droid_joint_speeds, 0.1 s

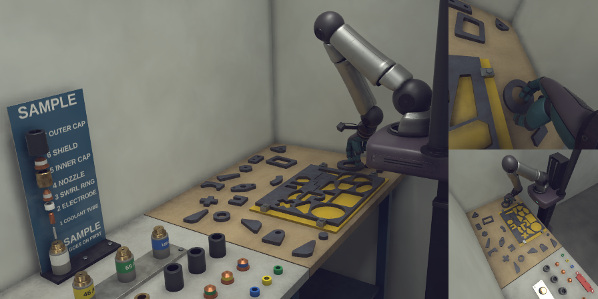R joints 2 53 -30 142 -6 -45 39, 314 -187 40, 0 0 -100, 68 -73 0, 38, tips 15 20 125, 23 74 125, 6 73 126, -10 40 66, -22 39 59. Torso joints 788. Base. Camera -361 1495 723, 58 -75 -33, -80 -59 -6

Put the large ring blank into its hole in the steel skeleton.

[0.03, 0.23, 0.09, -0.08, 0.10, -0.13, 0.02, 0.60, 0.000, 0.000, 0.000, 0.000, 0.000, 0.000, 0.000, 0.000, 0.000, 0.000, 0.000, 0.000, 0.000, 0.000, 0.000, 0.001, 0.000, 0.000, 0.00]
